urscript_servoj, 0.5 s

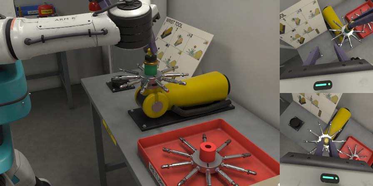R joints 93 20 -78 93 -105 86 47, 547 -13 275, 37 17 -91, 41 -91 0, 20. L joints 100 55 -78 112 -92 82 33, 509 189 324, 42 -21 -88, -44 -90 1, 66. Torso joints 364. Camera 117 -881 581, 37 82 -44, 91 -42 -3
servoj([1.6151, 0.3530, -1.3643, 1.6176, -1.8301, 1.5092, 0.8245]) # right
rq_move(214) # right
servoj([1.7447, 0.9568, -1.3680, 1.9609, -1.5999, 1.4340, 0.5711]) # left
rq_move(123) # left
set_torso([0.364])

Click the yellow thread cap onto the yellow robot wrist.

servoj([1.5930, 0.3553, -1.3786, 1.6220, -1.8505, 1.4891, 0.8286]) # right
rq_move(255) # right
servoj([1.7428, 0.9549, -1.3690, 1.9545, -1.5998, 1.4326, 0.5665]) # left
